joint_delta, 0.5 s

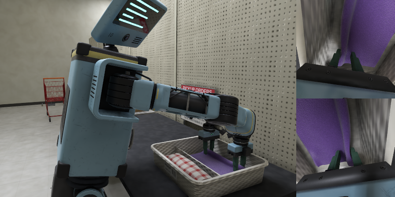R joints 90 21 -106 56 92 -68 -56, 578 -202 839, -1 0 -100, 100 3 -1, 32. L joints 88 -8 -107 32 -84 70 -48, 571 8 842, -1 -1 -100, -100 -2 1, 32. Torso joints 497. Base. Camera -162 -885 1319, 38 91 -16, 92 -39 -1

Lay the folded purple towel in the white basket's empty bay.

R520513508525500480509500 L525517504540502514520500 B500500500
